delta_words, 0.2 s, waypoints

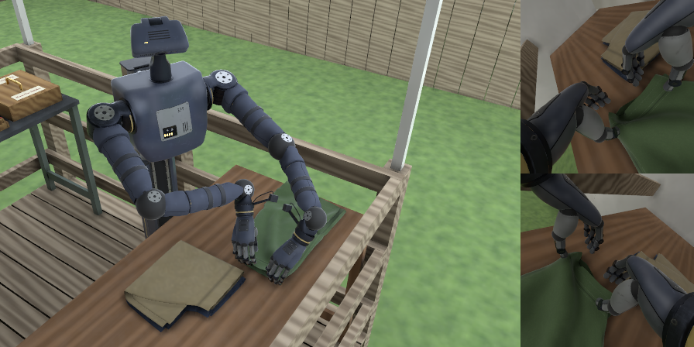R -2 1170 1143, 21 98 -3, -16 0 -99, 44, tips 15 17 124, 21 76 125, 4 76 125, -12 78 122, -28 79 109. L 80 1172 1073, -8 99 9, 75 0 66, 52, tips 15 -13 125, 21 -80 126, 4 -81 125, -13 -81 122, -28 -83 110. Base. Camera 1224, 1 59 81, 100 -2 0

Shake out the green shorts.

R down 15 tipaway 0 close 1t500500500i500501500m500500500r500501500l500500500 L down 15 tipaway 0 close 1i500500500m500500500r500500500l500500500 B500500500
